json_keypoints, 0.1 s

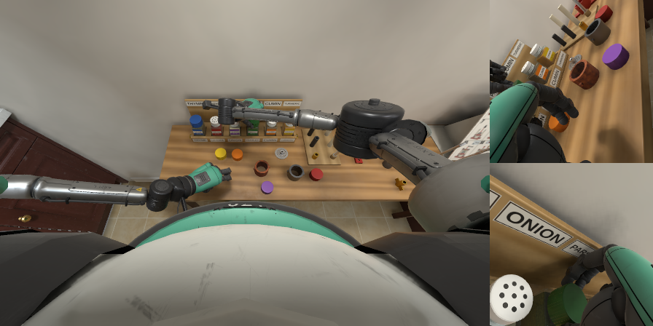R 523 -31 913, 10 -26 -96, 88 -43 21, 38, tips 4 19 123, 25 69 125, 6 73 125, -10 40 60, -21 40 54. L 267 94 877, 28 -9 -96, -49 84 -23, 53, tips 15 -13 124, 24 -81 125, 6 -81 125, -10 -40 66, -21 -39 60. Base. Head 0 63. Camera 69 1 1434, 44 0 -90, 0 -100 0
{"right": {"points": [511.6, 0.4, 1028.8, 498.1, -18.1, 907.5, 548.7, -43.1, 919.4], "thumb": [4.5, 18.5, 123.4], "index": [24.6, 69.4, 124.7], "middle": [6.0, 73.2, 125.1], "ring": [-9.7, 40.2, 59.6], "little": [-21.2, 39.7, 53.7]}, "left": {"points": [232.9, 105.5, 992.0, 248.8, 125.0, 869.2, 284.3, 63.4, 885.7], "thumb": [15.1, -12.8, 124.1], "index": [24.1, -80.8, 125.4], "middle": [5.7, -81.0, 125.4], "ring": [-10.1, -40.4, 66.3], "little": [-21.1, -38.8, 59.8]}, "base": [0.0, 0.0, 0.000], "head": [-0.002, 1.100]}

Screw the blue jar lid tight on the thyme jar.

{"right": {"points": [513.9, -0.8, 1030.2, 505.0, -22.4, 910.7, 539.3, -44.9, 919.5], "thumb": [22.5, 66.6, 103.4], "index": [21.3, 49.9, 118.0], "middle": [5.0, 47.2, 115.1], "ring": [-9.8, 41.2, 57.5], "little": [-21.1, 40.6, 52.4]}, "left": {"points": [232.6, 104.6, 992.4, 248.5, 124.2, 869.5, 284.1, 62.6, 886.0], "thumb": [14.8, -12.9, 124.9], "middle": [5.2, -81.0, 125.3], "ring": [-10.1, -40.7, 66.0], "little": [-20.7, -38.7, 59.7]}, "base": [0.0, -0.1, 0.000]}
